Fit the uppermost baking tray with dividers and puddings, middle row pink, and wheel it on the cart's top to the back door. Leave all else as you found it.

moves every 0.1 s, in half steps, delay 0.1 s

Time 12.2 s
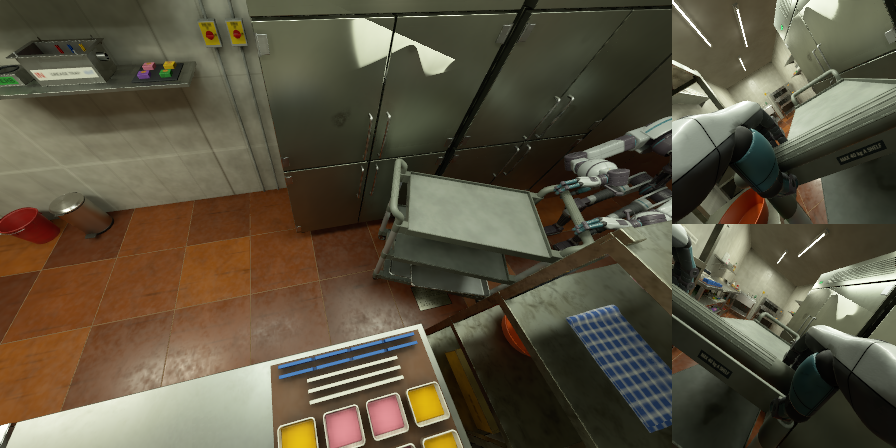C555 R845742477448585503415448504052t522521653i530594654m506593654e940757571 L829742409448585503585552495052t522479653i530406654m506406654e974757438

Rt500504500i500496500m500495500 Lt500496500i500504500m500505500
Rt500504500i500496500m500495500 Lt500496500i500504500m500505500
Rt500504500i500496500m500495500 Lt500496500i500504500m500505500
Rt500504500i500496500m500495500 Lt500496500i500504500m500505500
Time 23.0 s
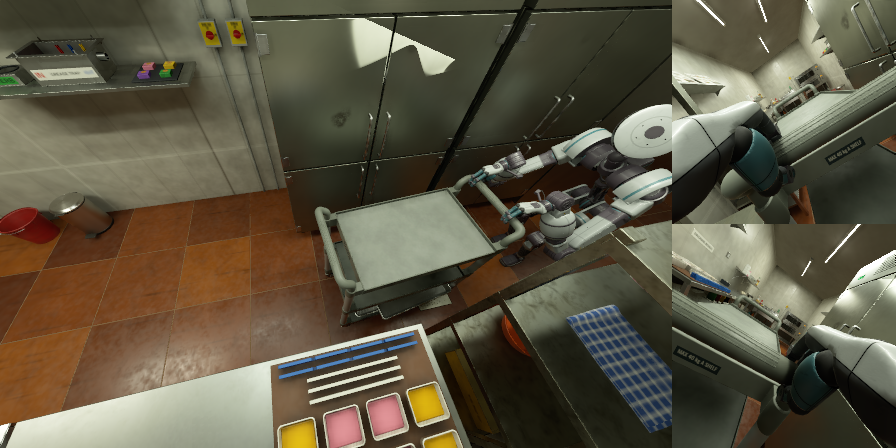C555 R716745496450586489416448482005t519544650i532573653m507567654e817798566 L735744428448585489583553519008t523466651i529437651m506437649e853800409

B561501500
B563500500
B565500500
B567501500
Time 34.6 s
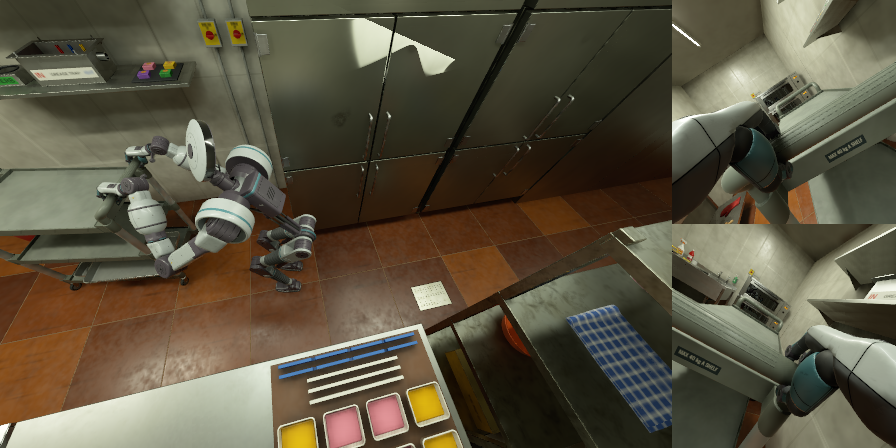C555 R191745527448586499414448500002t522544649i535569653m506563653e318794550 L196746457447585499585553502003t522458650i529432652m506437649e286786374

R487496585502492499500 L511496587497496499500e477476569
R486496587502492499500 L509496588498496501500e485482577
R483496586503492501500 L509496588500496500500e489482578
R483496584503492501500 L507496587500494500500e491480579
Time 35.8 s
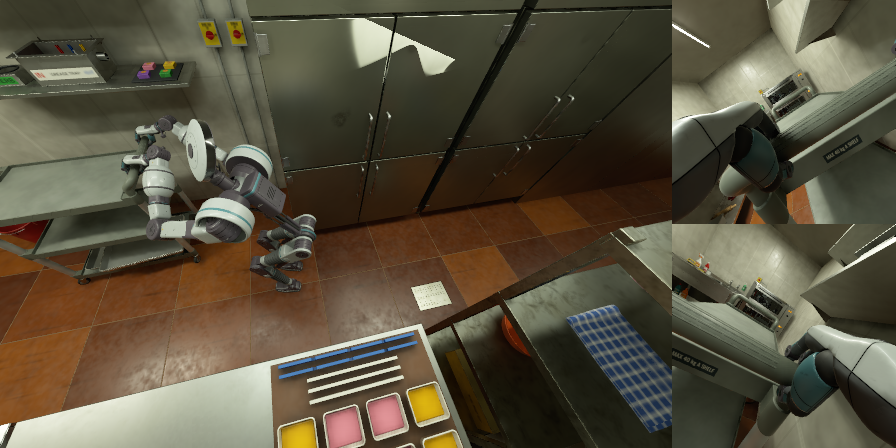C555 R179745578448585491416448488002t520544649i535569653m506564653e320777570 L199746510448585491584552514003t524458650i529431653m506438649e272760413

Rt506529488i494481492m500491495
Rt505524492i494484494m501493497
R501496502t506526491 Lt499471489i499529486
Rt508531488i499480492m501491496
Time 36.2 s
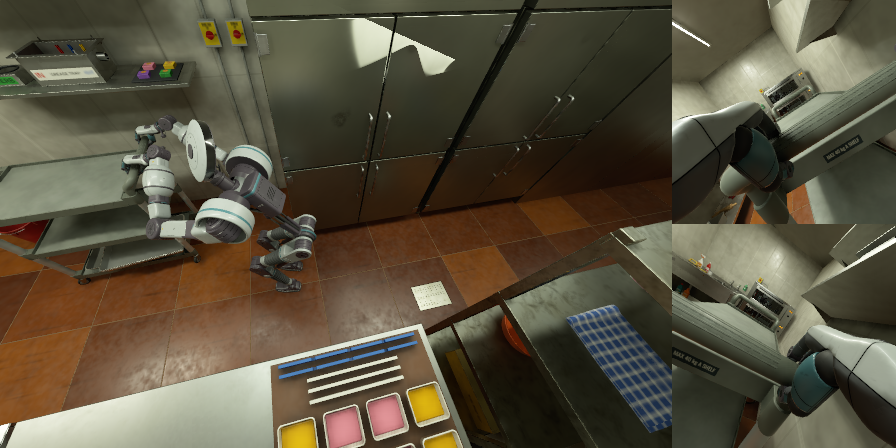C555 R179745577448585491416448487002t518544649i530569653m506564653e320777570 L199746509448585491584552515003t524458650i530431653m506438649e272760413

Rt508535485i499477490m500491495
Rt508534485
R502498499500500500500t508533486 L502498499500500500500
R503496501
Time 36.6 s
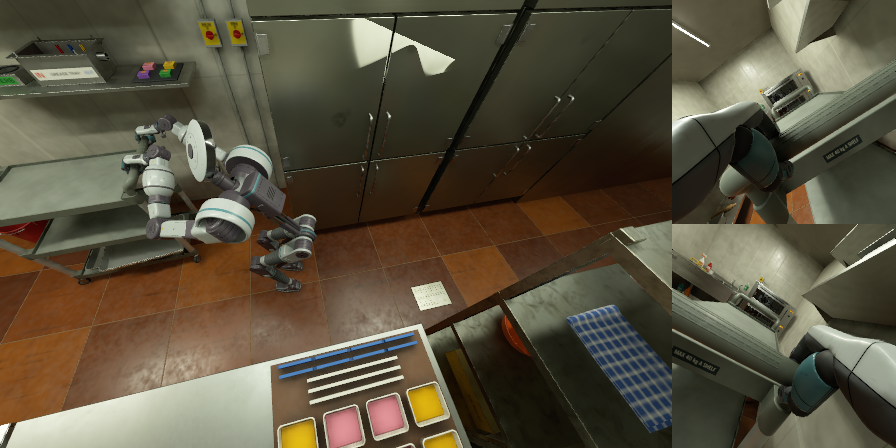C555 R179746577449585492416448486001t518545649i526570653m506563652e320777571 L199746510448585491584552515003t523458650i529431653m506438649e272760413

hold
hold
R502498499500500500500 L502498499500500500500
hold
hold
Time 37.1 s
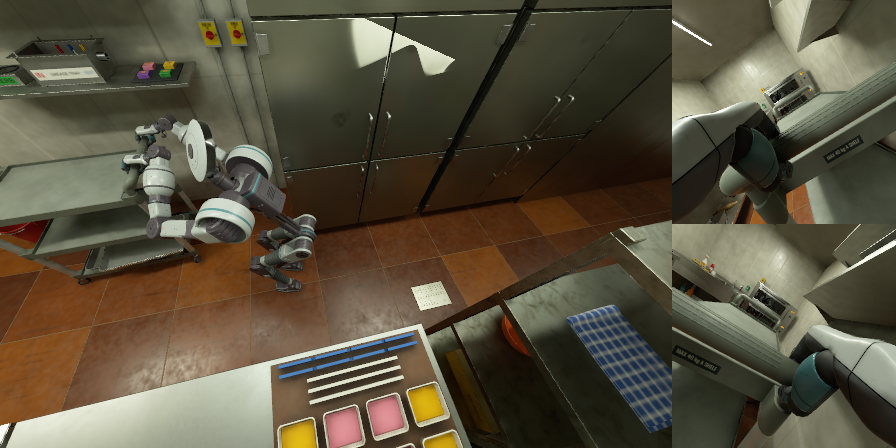C555 R179746577449586492416448485001t518545649i526570653m505563652e320776571 L199746510448585491583552517003t522458650i529432653m506438649e272760414

Lt500472489i500530485m501501499
Rt506523492i503483494m501495498 Lt500480494i500522491m500501500
Rt502507498i501495498m500498499 Lt500494499i500506498m500501500
Rt500499500i499500500m500501500 Lt500501500i499500500m499500500
Ri499500500 Li499500500m500499500
Ri499500500 Lt500500499i500501499
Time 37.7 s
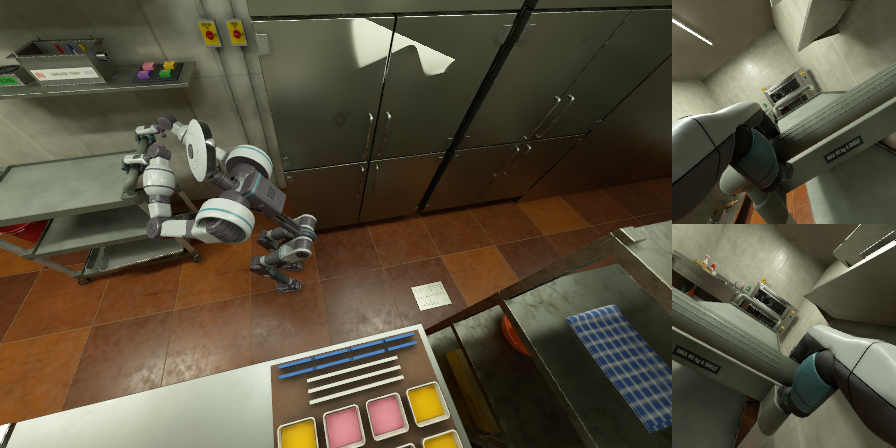C555 R179746576449586491416449485005t518542649i526572653m505565652e320776571 L199746510448585491584552517007t522460650i529429653m506437649e272760415

Rt501500500m500501500 Li500501499m500498499
Rt500498500i499502500m500503500 Lt500502500i500498500m500496500
Rt502491502i501508500m500512501 Lt499509501i501489500m500486502
Rt503483503i502515500m500521501 Lt499516503i501482501m500476505
Rt503482503i504518500m500520501 L500500500t500517503i501481501m500477504
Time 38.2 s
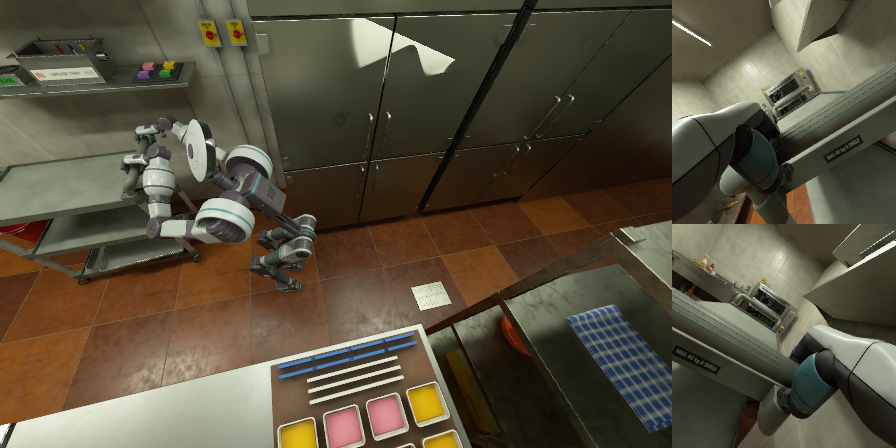C555 R180745577449586492416448485012t518539650i525575653m505569652e320776571 L199746510448585491584552516014t522463650i529425653m506432649e272760414

Rt502484502i503514501m500518501 Lt500514502i501486501m500482503
Rt501487501i502511501m500514501 Lt500512501i500489501m500487502
Lt500511500i500490500m500488501
Rt500496500i501504500 Lt500512500i500489500m500488500
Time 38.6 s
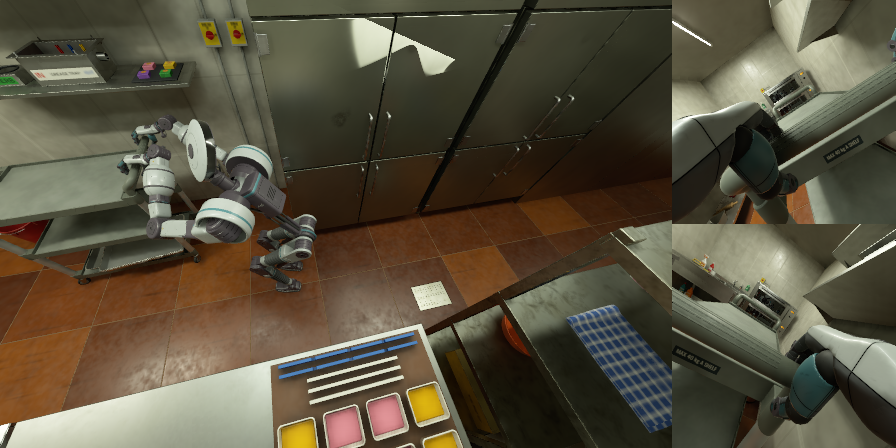C555 R180745577449586492416448485054t521519653i529594654m505593654e320776571 L199746510448585491584552516056t521482653i530405654m506406654e272760414

Rt500500501 Li500491500m500491500
Rt500502500
Rt500503500 Lt500501500
Lt500498500
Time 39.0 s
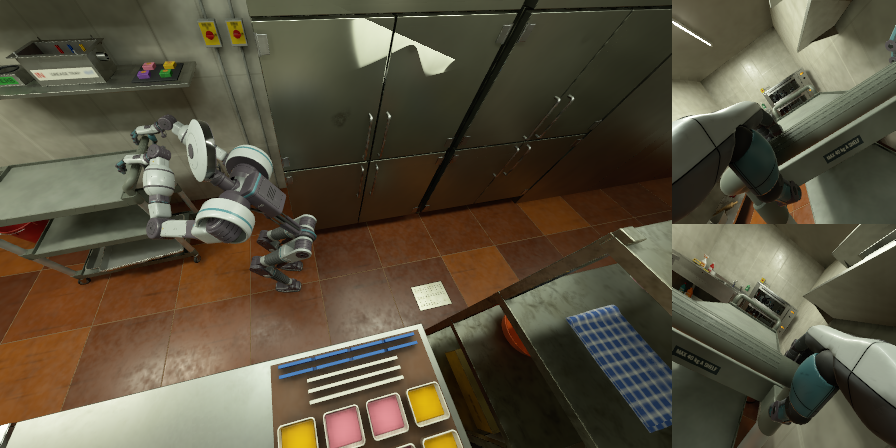C555 R180745577449586492416448485062t521515653i530598654m505598654e320776571 L199746510448585491584552516079t521493653i530394655m506394655e272760414

R503496501 L502494499
R510478505498504505500 L509476501498504505500e486474484
R520458508497504510500 L518456502496504512500e474448475
R532448508496502512500 L528446503496502518500e471432476
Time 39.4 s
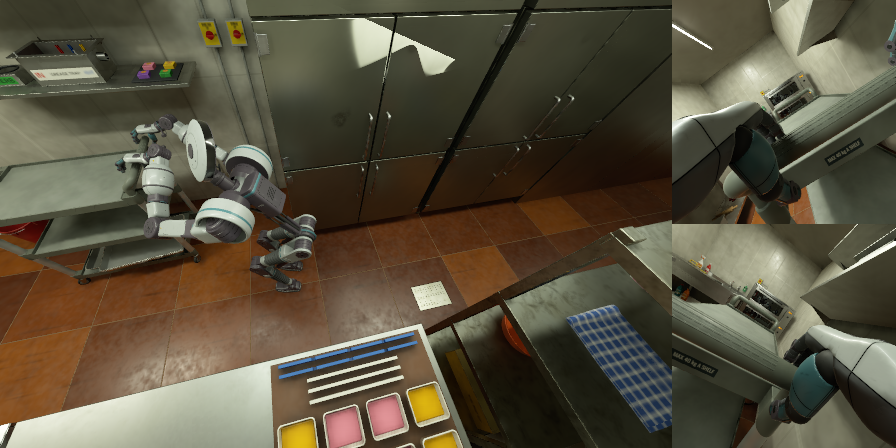C555 R181742577447584492417446487060t521518653i530598654m505598654e321777571 L200743510446583491582555514078t521492653i530393655m506393655e271757413

R540446505496500512500 L537446502496500518500e482456491
R547450501497498510500 L544450493495500517500
R552458492497498510500 L550458479496502514500
R554468479498500507500 L549466451498504513500
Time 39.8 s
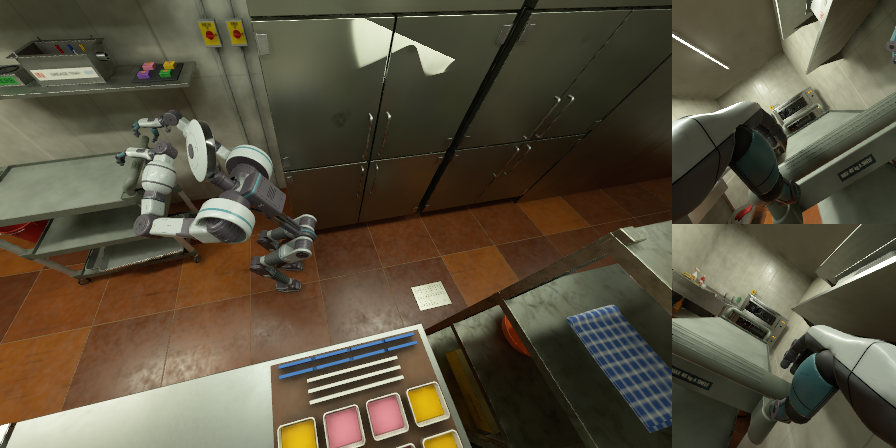C555 R190731578440579490422439489060t521518653i530598654m505598654e325778574 L208731509435575489574566511078t521492653i530393655m506393655e267748409

R554484466499500504500 L545476427499508509500e490504423
R551496459 L539488406499510504500e493510401
R547506454 L533494395499510503500e500516390
R545512453 L533498393500510500500e509520385
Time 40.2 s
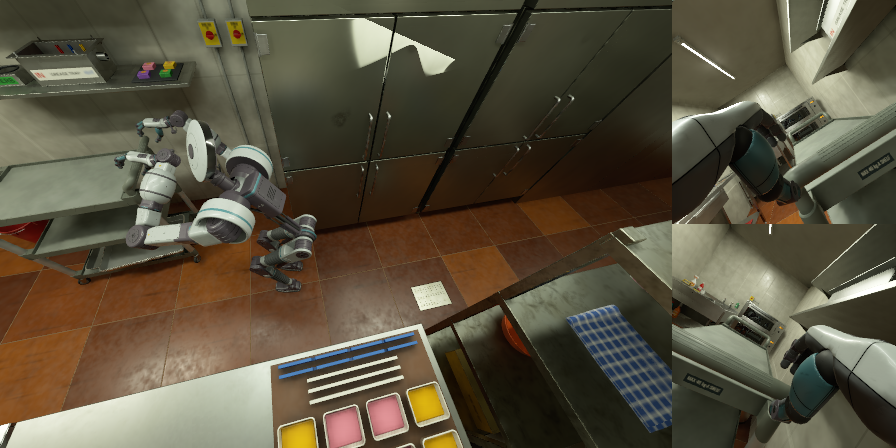C555 R202728571437577489424436489060t521518653i530598654m505598654e333783575 L218726493429570493570571506078t521492653i530393655m506393655e265749394

R547514452 L531500394500510500500e514518383
R544518451499500498500 L523508397501510502500e522522380
R540526450499500496500 L511522399501510504500e533528376
R531536449500500494500 L497540406499508504500e541528376
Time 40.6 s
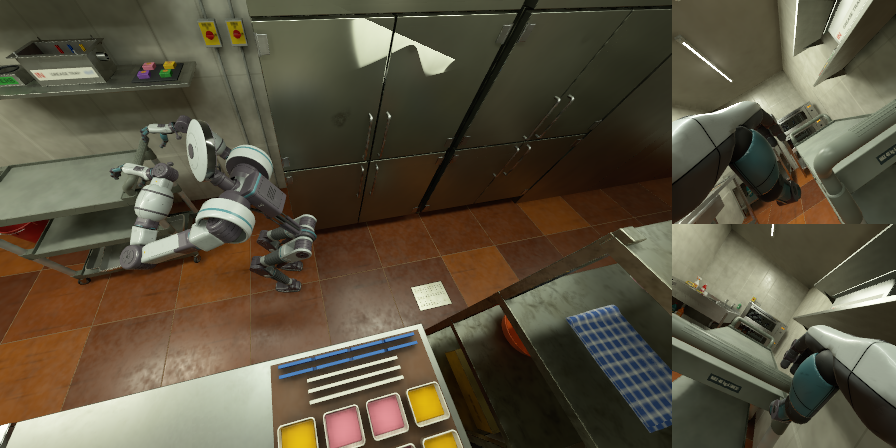C555 R212731560437577489424436489060t521518653i530598654m505598654e340789573 L224727471427569500569573501078t521492653i530393655m506393655e268754368

R526546447502498493500 L484552412499508504500e550530377
R524552447502498493500 L474562418500508506500e560530380
R524556447502500493500 L470570419501508508500e569526381
R521556446502500493500 L468572420501508510500e574520385
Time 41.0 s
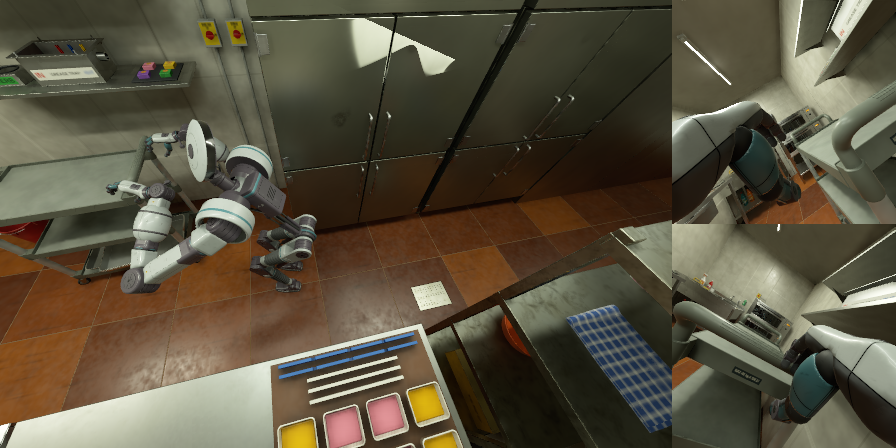C555 R218741549441580490421440489060t521518653i530598654m505598654e346796570 L220739452424565504565576497078t521492653i530393655m506393655e279760341

R521558444501500491500 L468574420501508510500e577514393
R521558446501500491500 L468574420499508509500e578508401
R522556448501500491500 L468572420499508509500e579504409
R521556446502498493500 L468572420501508510500e577500416
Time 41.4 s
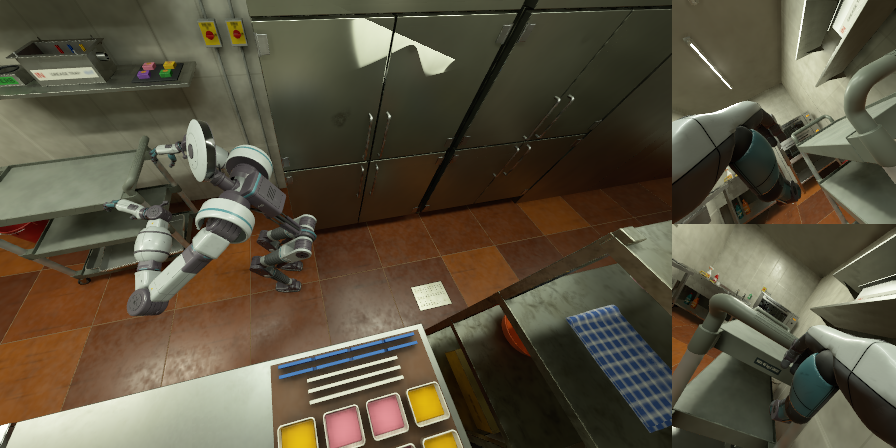C555 R223754537445583491418444488060t521518653i530598654m505598654e351803564 L213755435420560509559580493078t521492653i530393655m506393655e296763318

R519552451502500493500 L471566428503508508500
R511532471 L483540457501506504500
hold
R501500502
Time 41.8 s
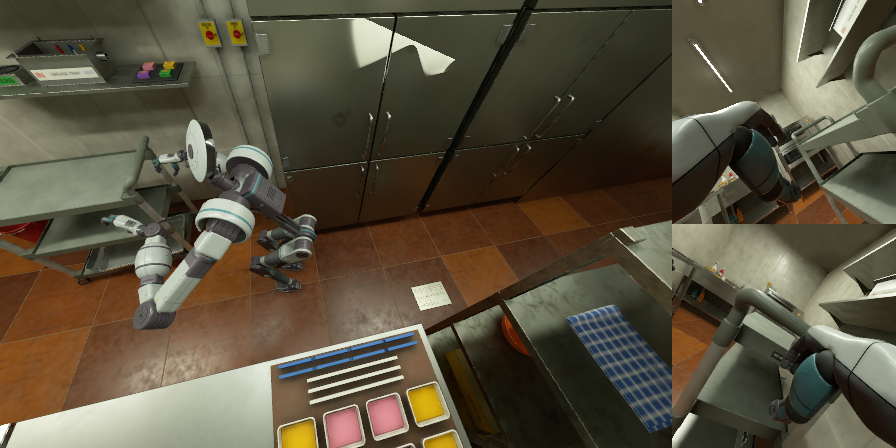C555 R226763529448585492416447488060t521518653i530598654m505598654e356808559 L208765423418556513555583491078t521492653i530393655m506393655e309763304

hold
R501508491t500502500i500498500m500498500 L504510499499504498500
R503546459499506496500t500506500i500495500m500495500e509530459 L521548493497518492500
R507586428499514492500t500509500i500491500m500491500e519554421 L538586489495534487500
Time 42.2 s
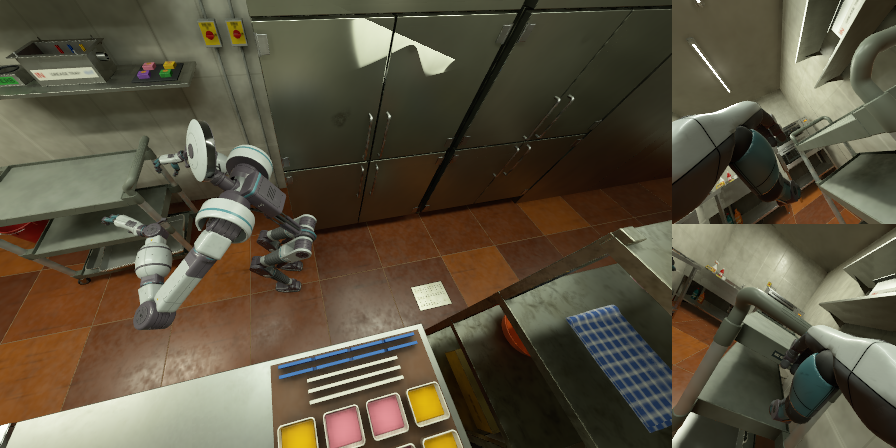C555 R227764528448585492415448488058t521518653i530597654m505597654e356809559 L209767424419557516556582489078t521492653i530393655m506393655e310763304

R508602413499516492500t500511500i500489500m500490500 L546602486495540480500
R507600411500516494500t500510500i500489500m500489500 L546602486495542479500e554470449
R506602413499516492500t500510500i500489500m500489500 L547606490495542479500e545472459
R506604413499518492500t500509500i500494500m500495500 L545606491494540477500e536476469
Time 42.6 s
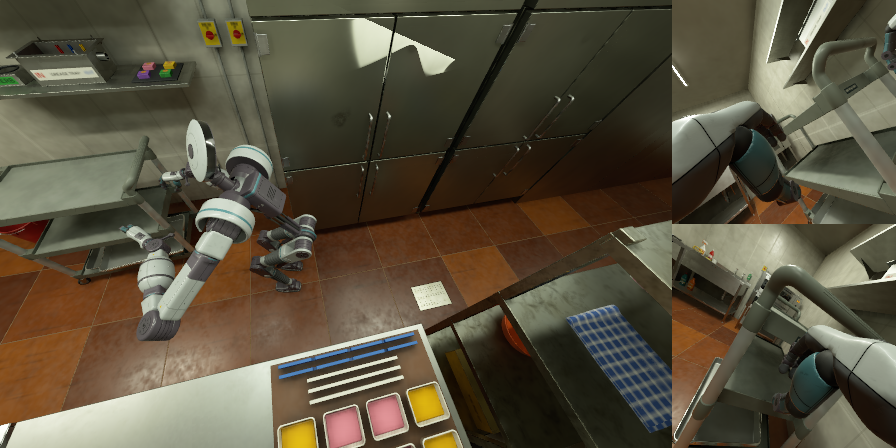C555 R228787509453588497412453499034t521530653i530585654m505584654e362820541 L220789422435568534560574469078t521492653i530393655m506393655e322758293

R508602413499518492500t500503500i500496500m500495500 L545606491494540477500e526484478
R508602413497516492500t500503500i500497500e535528424 L545604491494542477500e516490486
R506602413497516492500t500500499i500499500m501500500e527514467 L545606491494542477500e506494494
R507602417499516492500t501511497i500494498m501497499e519504487 L544604493496540476500
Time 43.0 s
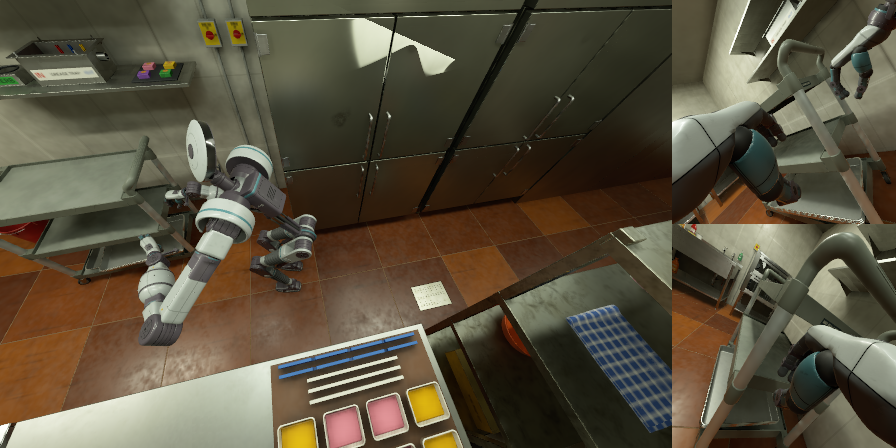C555 R230809491459591501410459511022t521536653i530578654m505578654e369829520 L231812420458578547558562448078t521492653i530393655m506393655e328755288

R510602420499516492500t500501500i500499500m500499500e512504487 L544606493496540476500
R515602423499514492500t500503500i500497500m500498500e509504489 L544604491497538480500
R519598432498514494500t501512497i500492498m500495499e513506483 L546602492500528487500e505542515
R523590445498514494500t500498501i500501501m500500501e508502493 L544596493503516497500e527558516
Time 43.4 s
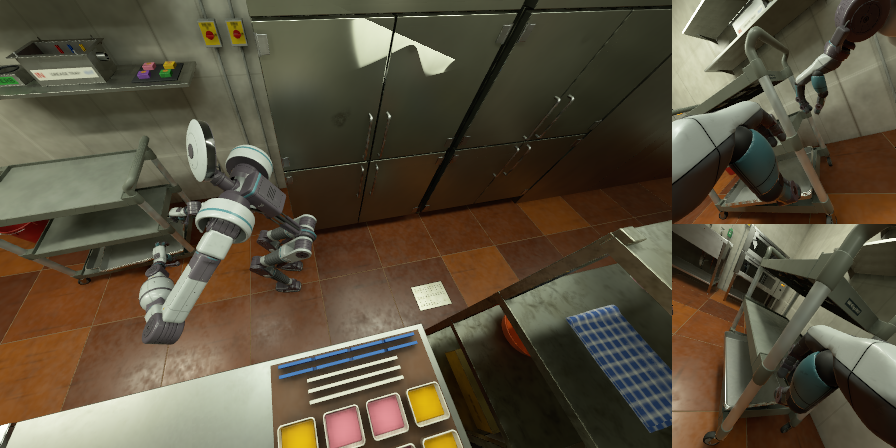C555 R232829476464593505409464521016t522540652i530576654m506577654e372830517 L240832419482583552551554433078t521492653i530393655m506393655e328759290

R526574459498512494500t499496501m500501500e508502499 L539578497506504504500e547570513
R523556475498508494500m500503501e511502494 L533560497508494510500e563572512
R521548480499506496500i500502500e505500502 L529550498508488512500e572572513
R519544483499506496500e498498511 L527550497508488512500e576572518
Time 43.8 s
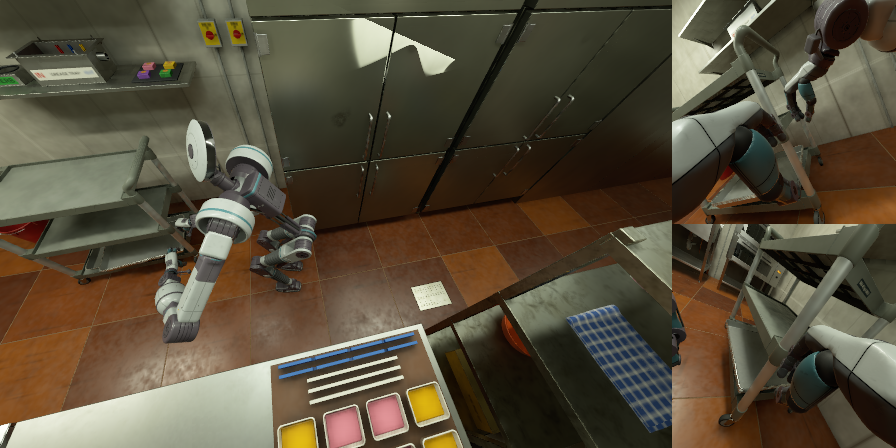C555 R238847466468595506410468530017t521539653i530577655m506577654e375831515 L249850418481579558546559434078t521492653i530393655m506393655e337773293

R522548484501508496500e506500500 L529554498508488512500e581574525
R526552484501508496500 L531558498510486516500e588578533
R533556484499508496500e526504484 L533560497510484518500e590578541
R535558486498508494500e513500506 L535562498510484518500e589574548
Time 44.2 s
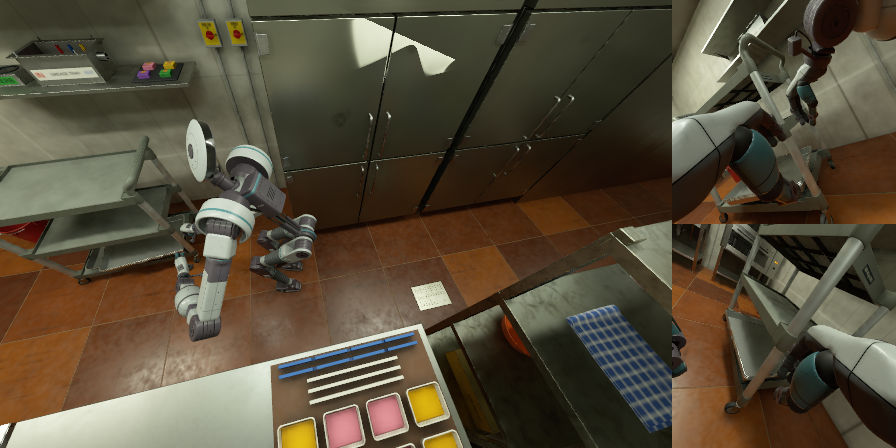C555 R244858462472596508411471535017t521539653i530577654m506577655e377831515 L255862418467572560546568443078t521492653i530393655m506393655e354789298

R547572490498510494500e518498509 L540576499514482521500e599582565
R564592495500514494500e542504492 L551598499517476524500e616596595
R576604495499516492500e558506478 L559610499518472528500
R578604494497516492500e552502484 L559612499519472529500
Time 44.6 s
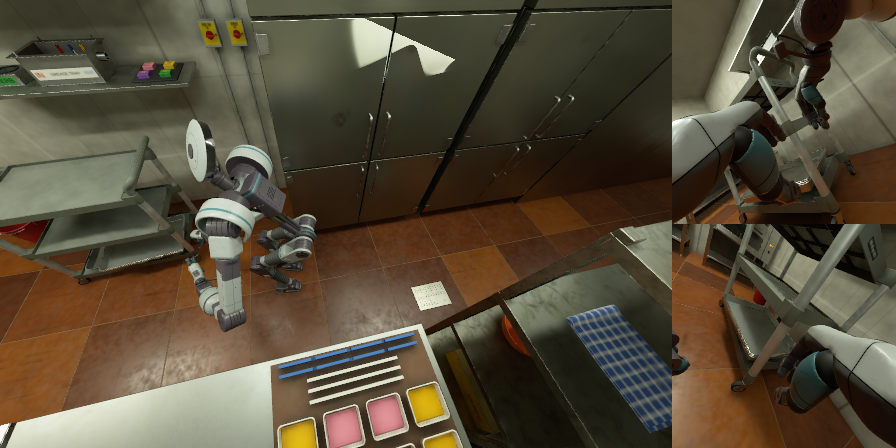C555 R256876460477597509414475544018t521539653i530577654m506577655e383831515 L263879417446558561542581459078t521492653i530393655m506393655e375806312

R577602497499516492500e530498507 L555610500519472529500
R575598502499516492500e525498504 L551606501518472528500
R555574500498512494500e525500493 L542582505514480521500
R529534498 L519538506506490511500
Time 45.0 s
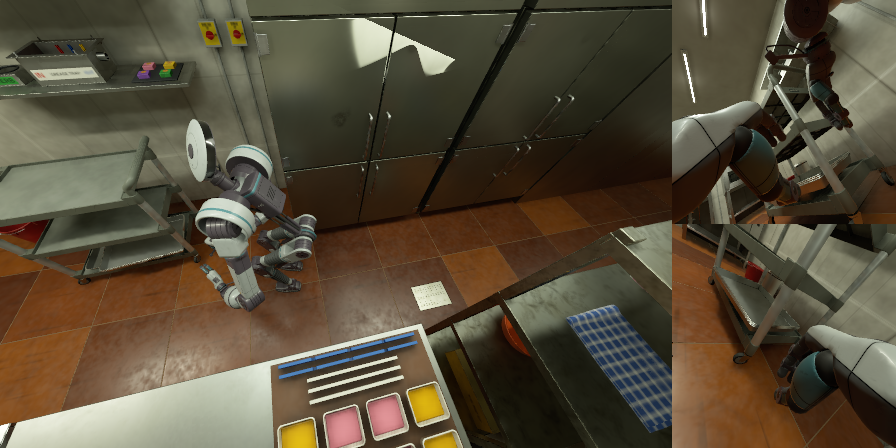C555 R273897460483598510418480554018t521539653i530577654m506577655e392831514 L275901415424537554530593479078t521492653i530393655m506393655e389823341

R506506498 L501508504501498502500
hold
hold
hold
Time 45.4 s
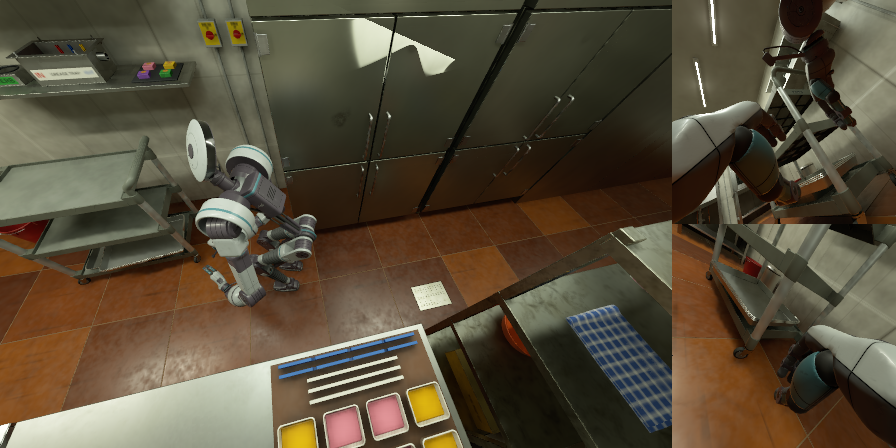C555 R274899460484598510419481555018t521539653i530577654m506577655e394831513 L276903415422534552528594481078t521492653i530393655m506393655e388826348

hold
R500500500
B502502500
B506505499
B511510497
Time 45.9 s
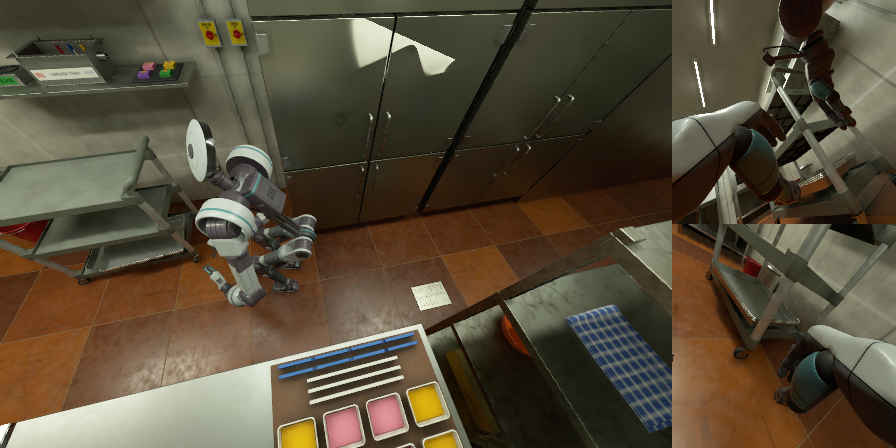C555 R274899460484598510419481555018t521539653i530577654m506577655e393831512 L275903415422534552528594481078t521492653i530393655m506393655e388826348

B516514496
B520517496
B524521495
B528524494
